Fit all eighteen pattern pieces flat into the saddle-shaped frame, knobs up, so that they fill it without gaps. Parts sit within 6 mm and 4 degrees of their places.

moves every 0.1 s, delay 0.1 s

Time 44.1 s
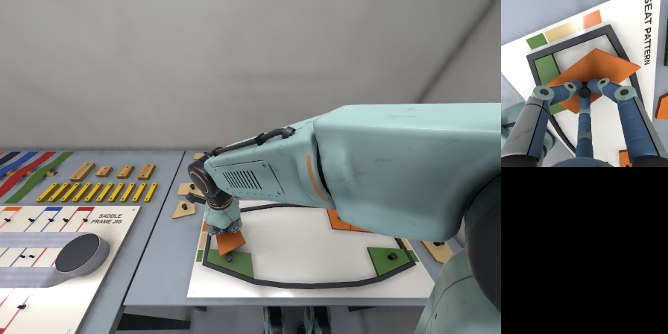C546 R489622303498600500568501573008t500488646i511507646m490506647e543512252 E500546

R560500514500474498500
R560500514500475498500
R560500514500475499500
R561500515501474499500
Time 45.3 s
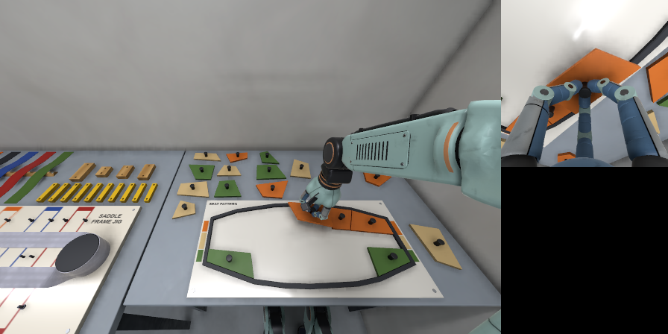C546 R553626318498600500482500598008t500488646i511507646m490506647e553511248 E500546

Rt500509496i490493494m512492493
Rt500507496i491494495m511493494
Ri492495495m510493494
R500500500500500499500
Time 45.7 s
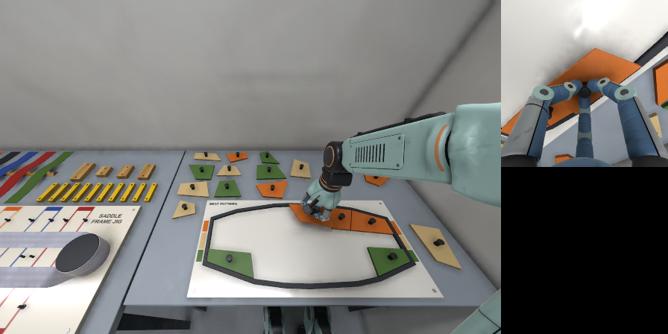C546 R554628318499600500480500598009t500488647i512506646m490506647e553511251 E500546

R500501500501500498500
R500502500501501497500
R500504499501501497500
R500505500
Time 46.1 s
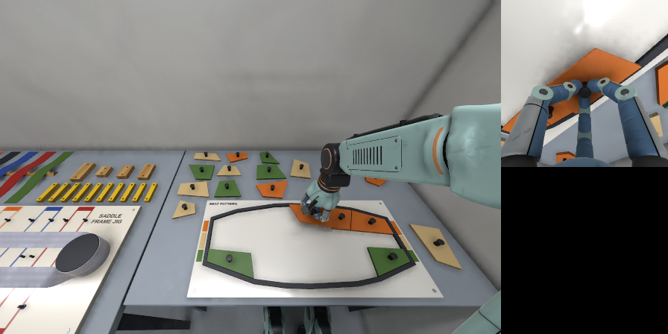C546 R554629318502600501481500598009t500487646i512506646m490506647e553511251 E500546

R500506500
R500507500
R501506501
R502504502t500506498i493496497m507495496
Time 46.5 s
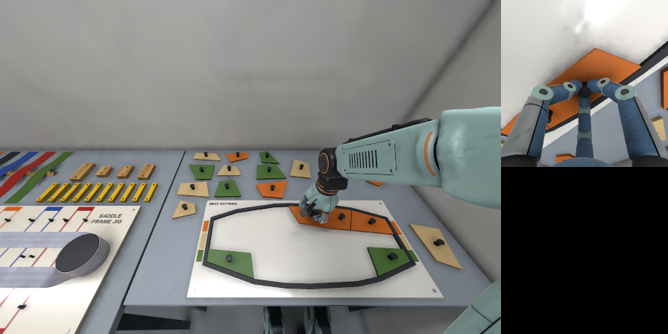C546 R554632318503600501481499598009t500487646i512506646m490506647e553512252 E500546

Rt500502499i498499499m503498499
Rt500499500i501501500m499501500
Rt500497500i503502500m497502500
Rt500495500i504502500m496502500
Rt500490500i509505500m490506499
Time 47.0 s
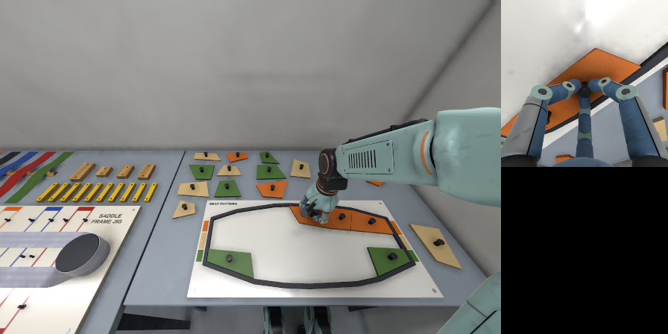C546 R555632319503600501481499598014t500485647i514508646m488508647e553512253 E500546

Rt500492500i506504501m492504500
Ri504503500
Rt500499500i501501500m498501500
hold
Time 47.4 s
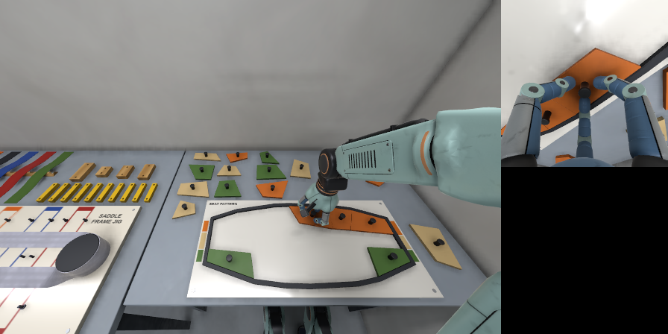C546 R555632319503600501481499598031t500476647i520512646m480512647e553512253 E500546

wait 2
R500491500
R500483501
R498480505
R495483510
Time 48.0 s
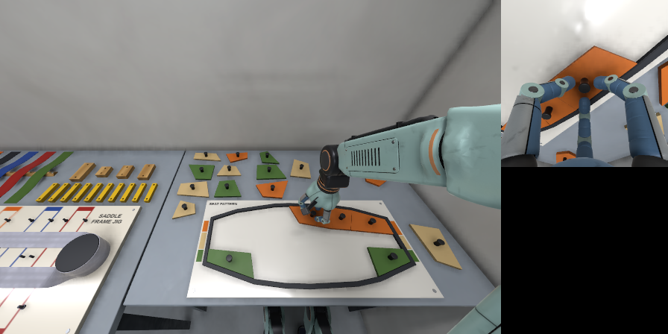C546 R555629319503600501481499598031t500476647i520512646m480512647e553511251 E500546

R491489520500501501500
R487496530500502501500
R482500542501503501500
R478500551502504501500
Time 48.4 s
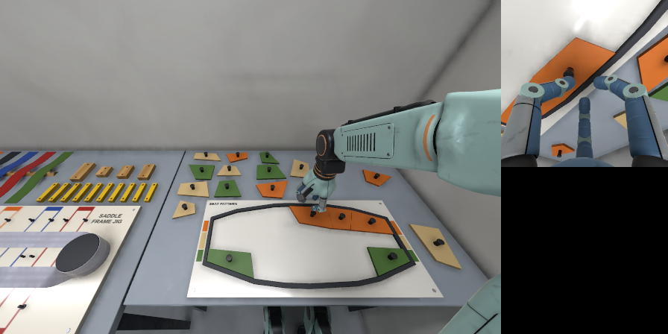C546 R550624330502600501483499598031t500476647i520512646m480512647e552514259 E500546

R477500553502504501500
R477501553502504501500
R477501554502504501500
R477500554502504501500
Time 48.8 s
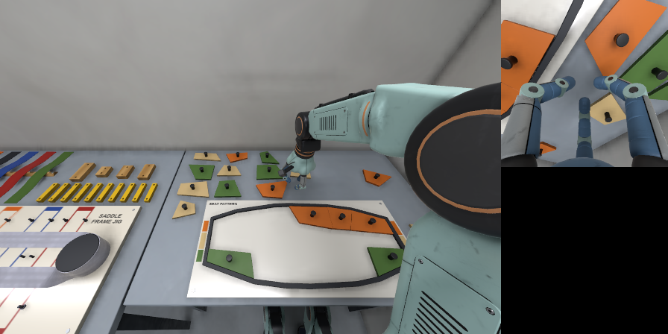C546 R541624350501600503488497599031t500476647i520512646m480512647e550521272 E500546

R476500554502504501500
R476501555502504502500
R477501555502504502500
R477501553502504501500
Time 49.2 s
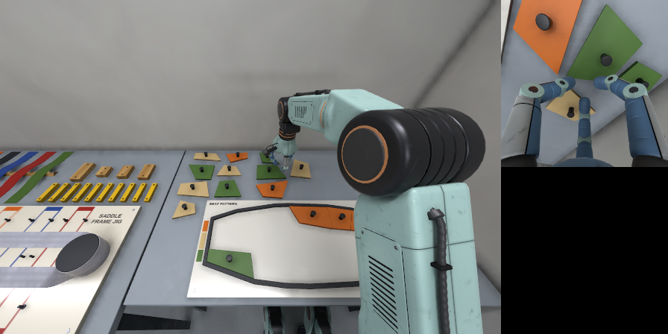C546 R531624373500600504494496600031t500476647i520512646m480512647e545535289 E500546

R481503545502503501500
R485505535502502501500
R490507523
R494508514501501500500
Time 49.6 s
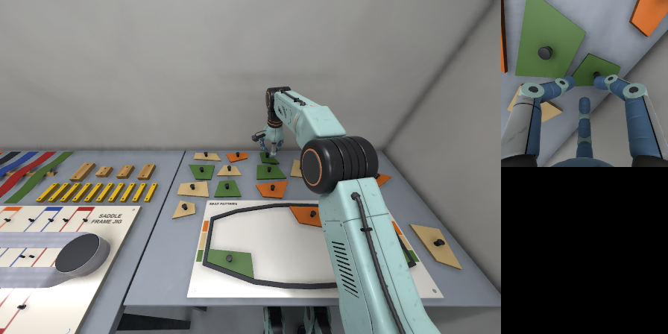C546 R522625393499600506499494600031t500476647i520512646m480512647e540558304 E500546

R498505507501501500500
hold
hold
R500500500
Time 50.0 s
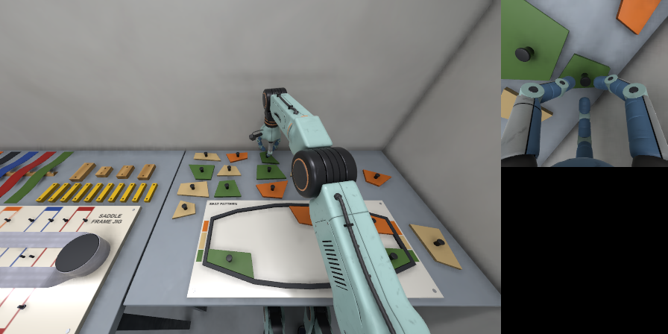C546 R521627397499600506500494600031t500476647i520512646m480512647e538565308 E500546

hold
R498505501
R497510502t500505500i496498500m504497500
R498513502
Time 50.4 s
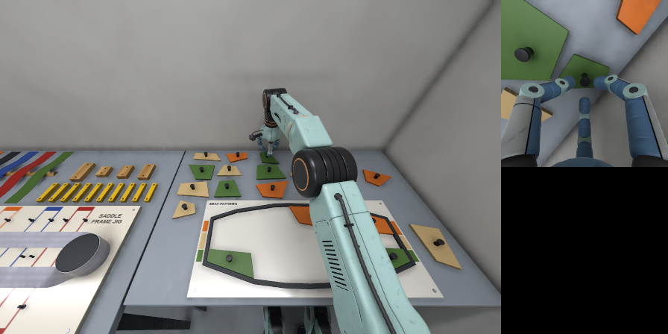C546 R520628397499600507500493600031t500476647i520512646m480512647e538565308 E500546

R500513501t500505500i496498500m504497500
R500510500t500505500i496497500m505498500
R500506500t500505500i496497500m505498500
R500503500t500505500i496497500m505498500
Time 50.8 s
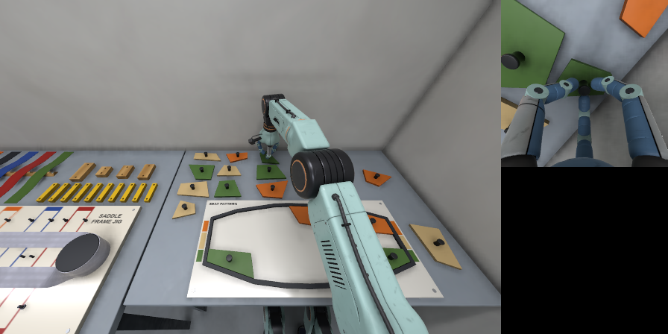C546 R520633398499600507500493600020t500483647i516509647m484509647e538567308 E500546

Rt500505500i496498500m505497500
Ri495498500m505497500
Rt500502498i497498498m503498498
R500499500t500506496i492495495m508495494
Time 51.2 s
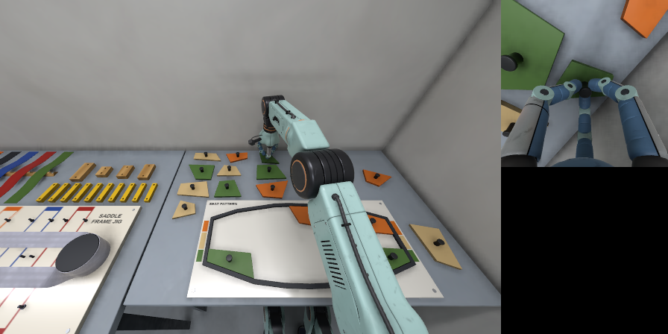C546 R520634398499600507500493600012t500487647i513507647m488507648e538567308 E500546

R500493500t500510494i487493492m513492491
R500485499t500511495m513492492
R500478494i488493493
R499474488i488493493
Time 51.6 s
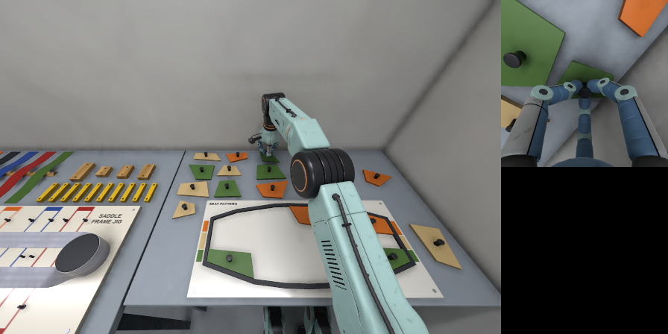C546 R520630397499600507500493600009t500488646i511506646m489507646e538566308 E500546

R498477478
R497483466
R496491452
R495497442
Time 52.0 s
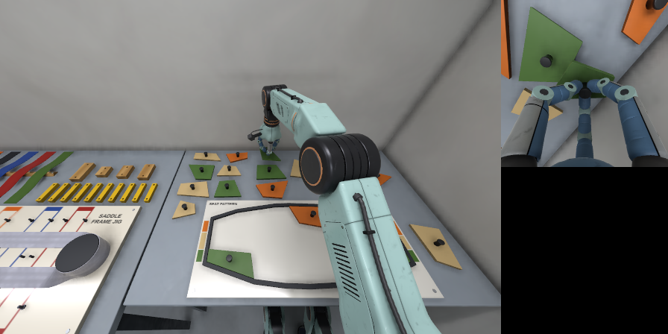C546 R519621388499600507500493600009t500488646i511506646m489507646e539549299 E500546

R494500436
R495501437
R495501438
R495501437
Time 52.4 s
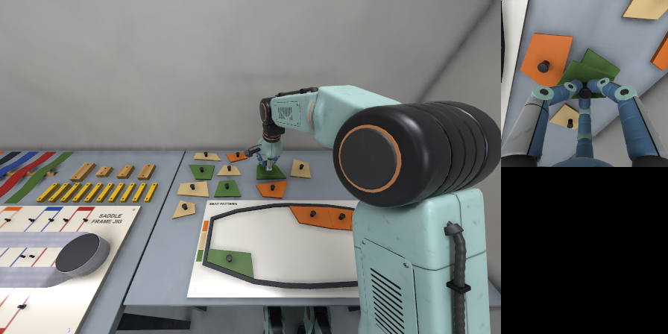C546 R517620362499600508500492600009t500488646i511506646m489507646e541527279 E500546

R494501437
R494501436
R495500436
R495500437
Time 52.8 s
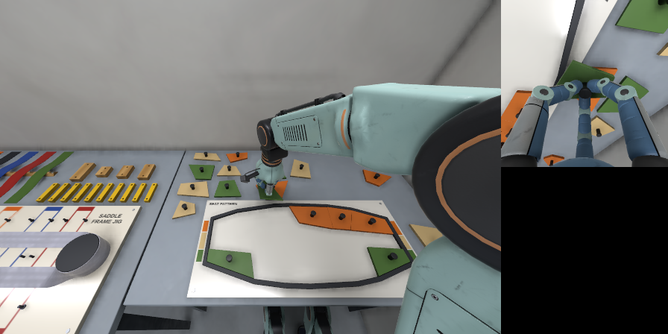C546 R515621335499600508500492600009t500488646i511506646m489507646e545515260 E500546

R494501437
R494501437
R494500437
R494500439499500501500
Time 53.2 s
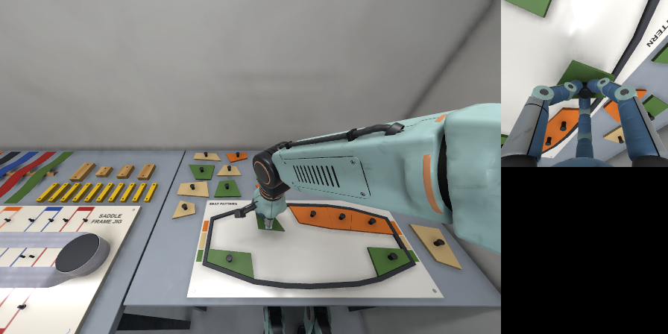C546 R512621304499600508500492600009t500488646i511506646m489507646e555508238 E500546

R495504448
R496508460498500500500
R497513473
R498517483
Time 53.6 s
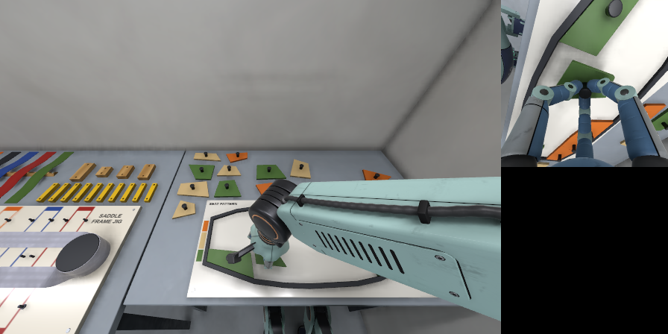C546 R511623283499600508500492600009t500488646i511506646m489507646e562508231 E500546

R499511493
R499504498
hold
R500500500
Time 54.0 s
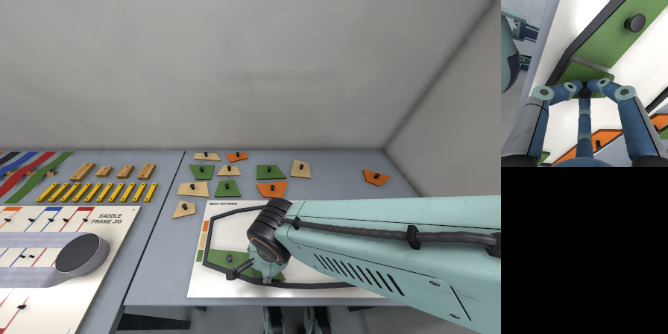C546 R510627280499600507500493600009t500488646i511506646m489507646e561508233 E500546

hold
R500504501497500500500
R499507501495501499500
R499508501496501499500
R500507501
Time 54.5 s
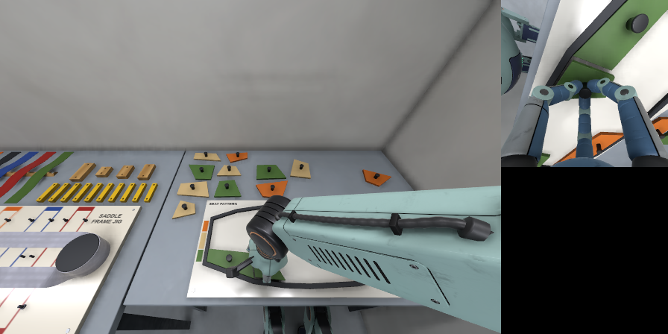C546 R510629280500600502501498600009t500488646i511506646m489507646e557508236 E500546

R500506500
R500507500
R499506499
R499504498t500508496i491494495m509494495
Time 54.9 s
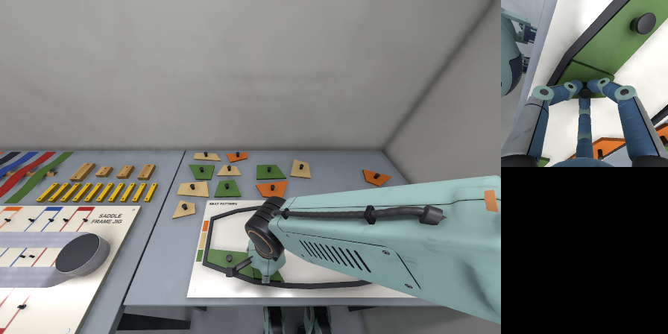C546 R510632280500600502501498600009t500488646i511506646m489507646e556508238 E500546

Rt500503499i497498499m503498499
Rt500499500i501501500m499500500
Rt500497500i503502500m497501500
Rt500495500i504502500m496502500
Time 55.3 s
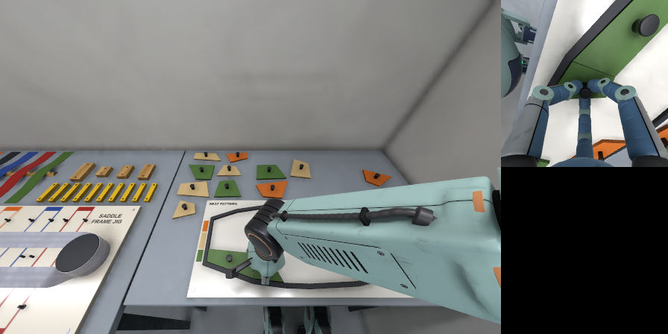C546 R510632280500600502501498600011t500487646i513507646m488508646e556508238 E500546

Rt500489500i509505500m491505500
Rt500491500i506504500m493504500
hold
hold
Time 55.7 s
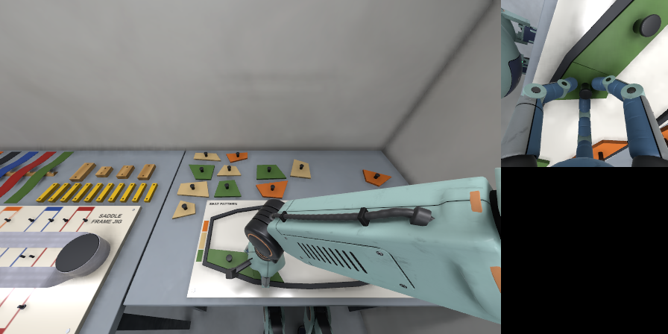C546 R510633280500600502501498600027t500478646i519511646m482511646e556508238 E500546

hold
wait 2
R500491500
R499482500
R498480504500502500500
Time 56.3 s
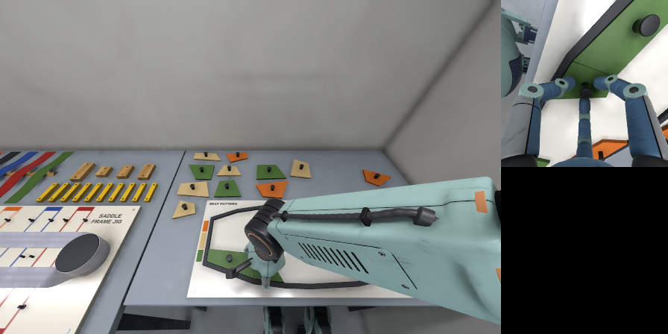C546 R510630280500600502501498600031t500476646i520512646m480512646e558508235 E500546

R496483509500505500500
R492490518500509500500
R487496528500513500500
R482499539499518500500
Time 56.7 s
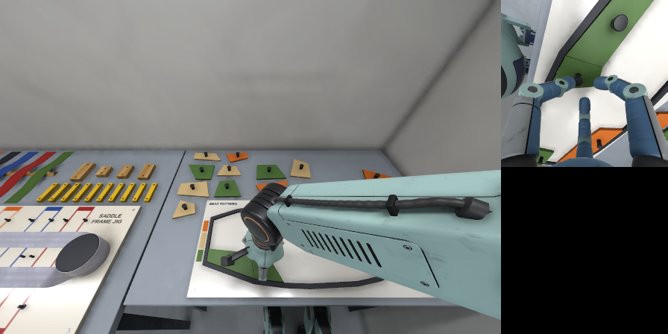C546 R508624284500600502508498600031t500476646i520512646m480512646e557508236 E500546

R478500547500521500500
R477501549500523500500
R477501550500523501500
R478500549501523501500
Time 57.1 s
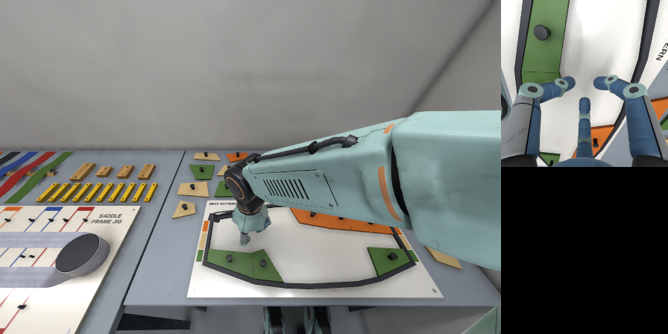C546 R498624305501600500542500591031t500476646i520512646m480512646e543513253 E500546

R477500549501523501500
R476500550501523501500
R477500550500523500500
R477500550500524500500
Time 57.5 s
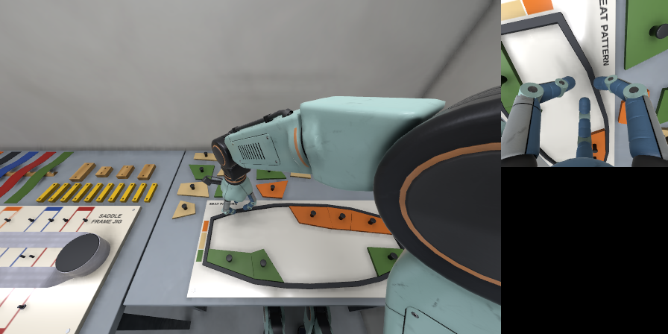C546 R489624324500600500567500574031t500476646i520512646m480512646e536519264 E500546

R478501547501522501500
R481502540501519501500
R485505532501515500500
R490507522501510500500
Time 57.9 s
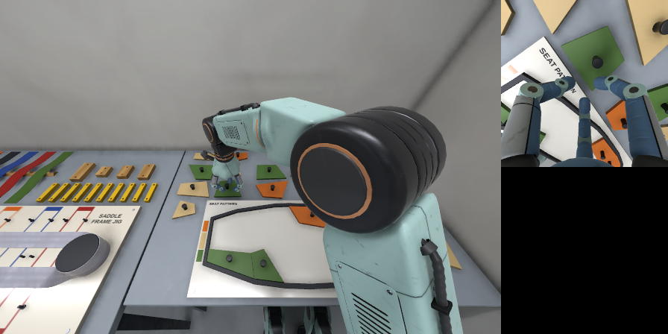C546 R479624344500600499588500548031t500476646i520512646m480512646e527530278 E500546

R494508512501506500500
R497505505
hold
hold
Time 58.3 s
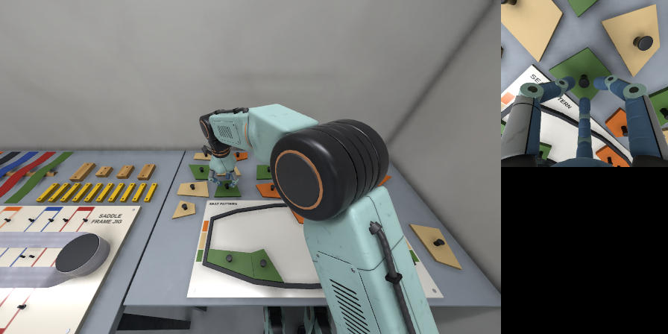C546 R476627351501600500592500538031t500476646i520512646m480512646e523536283 E500546

hold
hold
R500505500
R501510499t500504500i497498500m504498500
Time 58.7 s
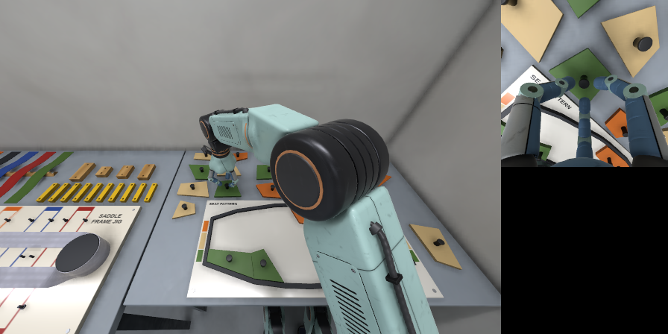C546 R476628351500600500592500539031t500476646i520512646m480512646e523536283 E500546

R501513500
R500513500t500504500m504498500
R500511500t500504500i497498500m504497500
R500506500t500504500i497498500m504497500
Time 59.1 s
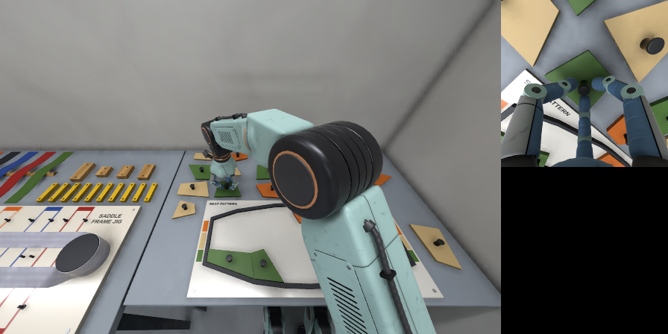C546 R476633350500600500592500539022t500481646i517510646m484510646e522538284 E500546

R500502500t500504500i497498500m504497500
Rt500504500i497498500m504498500
Rt500504500i497498500m504498500
Rt500504500i497498500m504498500
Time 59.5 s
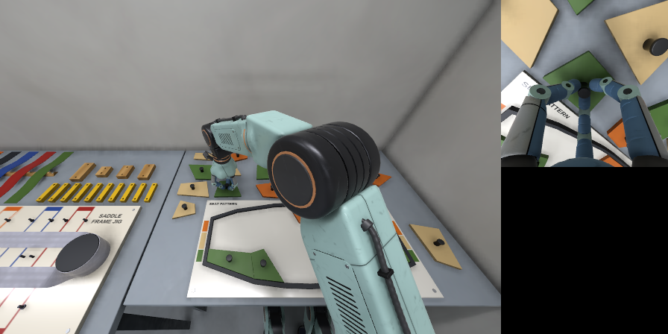C546 R476634350500600500592500539014t500485646i514508646m488507647e522538285 E500546

R500499500t500499500i496498500m499500500
R500494500t500501500i499499500m502498499
R500487499t500506498i495497497m507495496
R504480497500497500500t500509496i492495495m512493494
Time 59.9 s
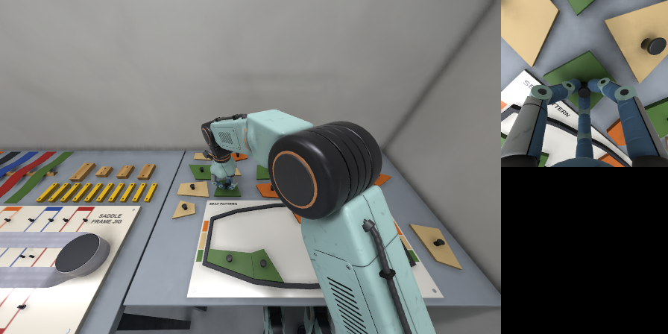C546 R476632350500600500592500539012t500486647i512507647m488507647e522537284 E500546

R509476494500492500500m511494494
R518478488499484500500
R527485482499476500500
R537492476500467500500t500508496i491495495m510493494
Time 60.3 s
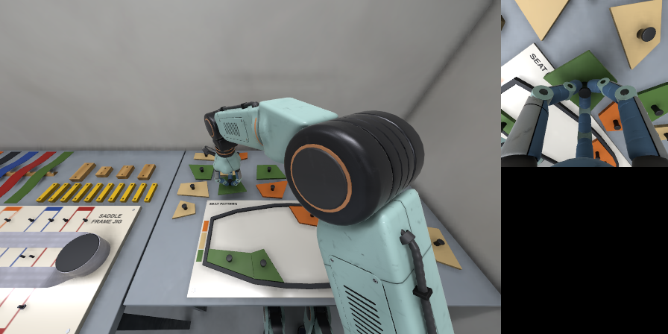C546 R482623346500600500584500555009t500488646i512507646m490507647e527532280 E500546

R545497470500460500500i490494494m511492493
R549499467499456500500t500510495i489494493m513492492
R549500467499455499500i488493493
R549500468499455499500m513492492
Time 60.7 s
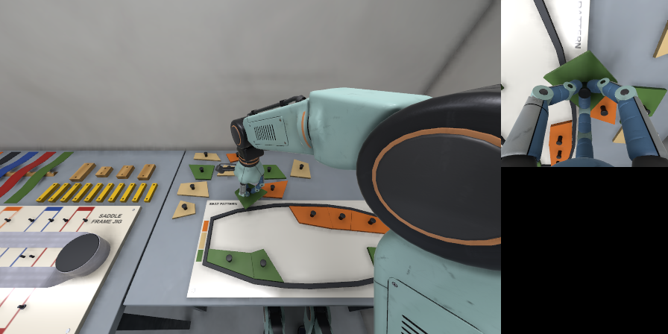C546 R504622332499600500530500595009t500488646i511506646m490506646e541518264 E500546

R549500468499456499500
R549499468499456499500
R549499468500456499500
R550500467499455499500
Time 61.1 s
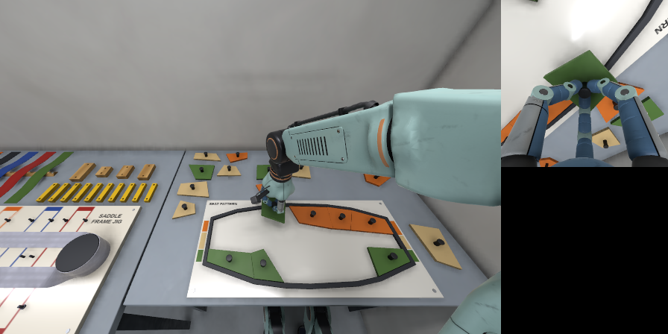C546 R523622319499600499473500596009t500488646i511506646m490506646e548512254 E500546

R549500468499456499500
R549500468499456500500
R549499468499456499500
R550499468499455499500
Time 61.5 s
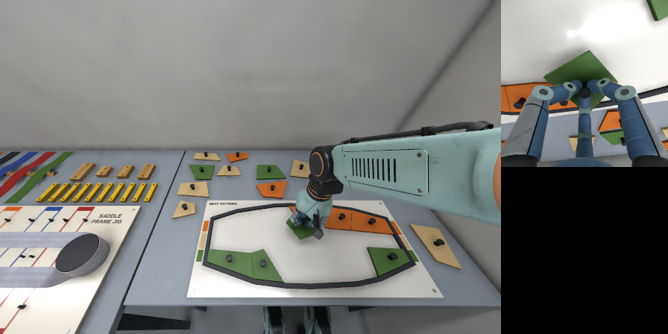C546 R547622303499600499415499552009t500488646i511506646m490506646e553507234 E500546

R550500468499455499500
R551500468499455499500
R548500469499458499500
R541503474499464499500
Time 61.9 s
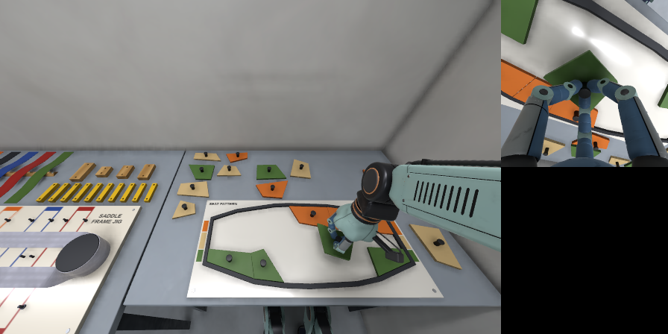C546 R565622291499600498400499496009t500488646i511506646m490506646e550507226 E500546

R533506479499471499500
R523513486499480500500
R514516493500488499500
R507511497500494499500t500509495i491495495m511492493
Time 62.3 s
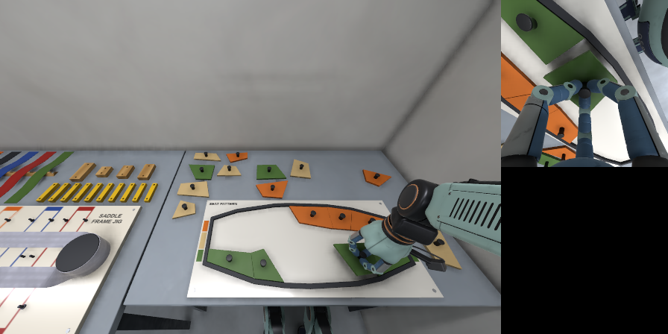C546 R578626283498600498409498459008t500488646i511506646m490506646e546507226 E500546

R502504499t500510495i490494495m512491493
Rt500507497i493496497m508493495
hold
Rt500507496
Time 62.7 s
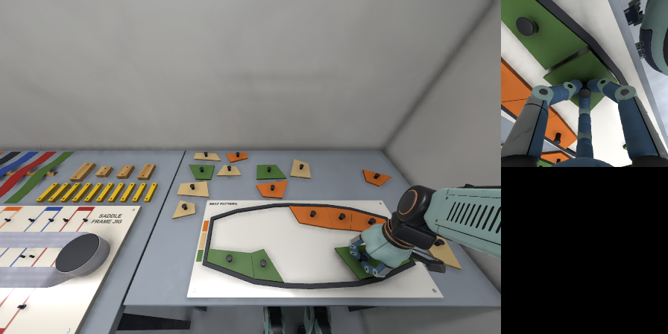C546 R579628282499600498410498456009t500487646i511507646m490506646e546507228 E500546

R501502499503500502500
R502504499505501503500
R502505499504501502500
R501505500
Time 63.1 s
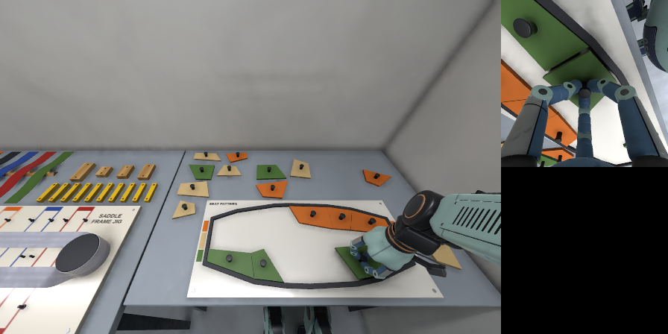C546 R579630282496600503410498457009t500487646i511506646m490506646e546507229 E500546

R500506500
R500507500
R501506499
R502504498t500506497i494497497m507495496
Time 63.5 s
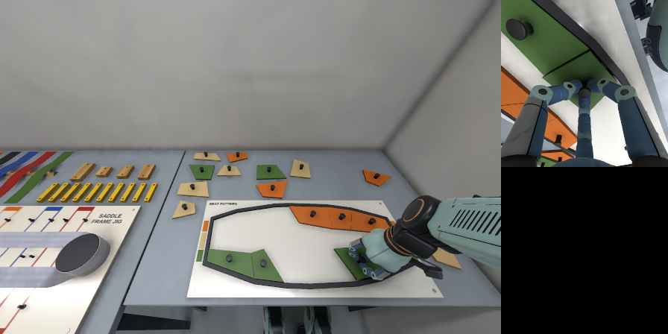C546 R579632282496600503410498457009t500487646i511506646m490506646e547507231 E500546

Rt500502499i498499499m502498499
Rt500499500i501501500m499500500
Rt500497500i503502500m497501500
Rt500495500i505503500m496502500
Rt500490500i509505500m490506499
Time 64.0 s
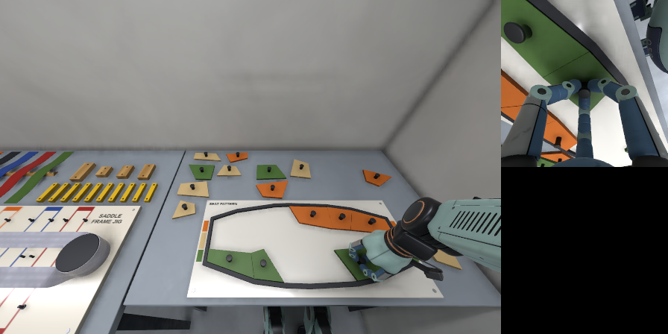C546 R580633282496600503410498457013t500485646i513507646m488507647e547507231 E500546

Rt500492501i507504501m492505500
Rt500496500i504502501m495503500
Rt500499500
hold
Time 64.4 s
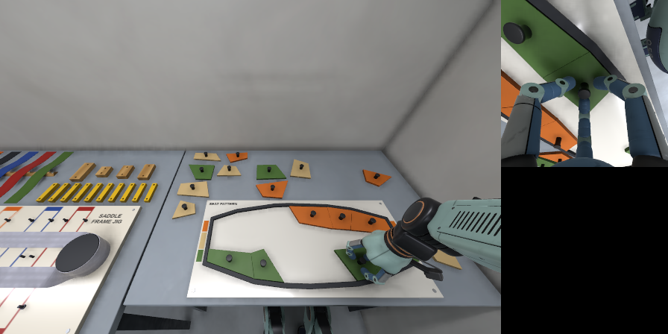C546 R580633282496600503410498457030t500477646i520512647m480511646e547507231 E500546

hold
R500491500
R501483501
R503480504
R506482509
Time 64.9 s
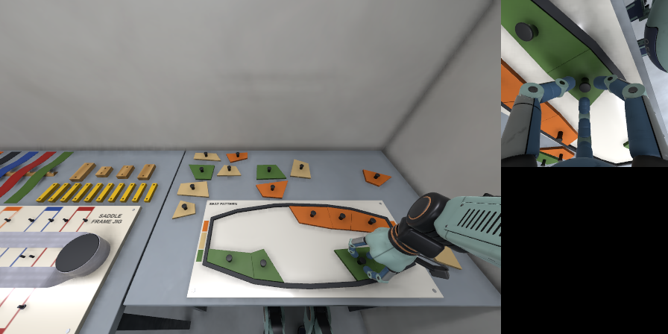C546 R580628282496600503410498457031t500477646i520512647m480511646e545507228 E500546

R512489519
R518496528499499499500
R526500538
R531500546500499499500
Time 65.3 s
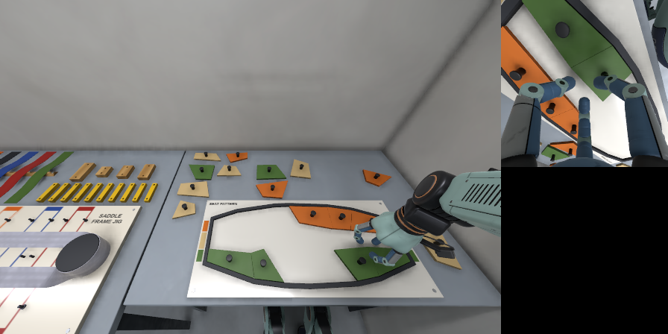C546 R586624292497600502410498456031t500477646i520512647m480511646e548507232 E500546

R533500549500498499500
R533500550
R533501549500499499500
R534500550
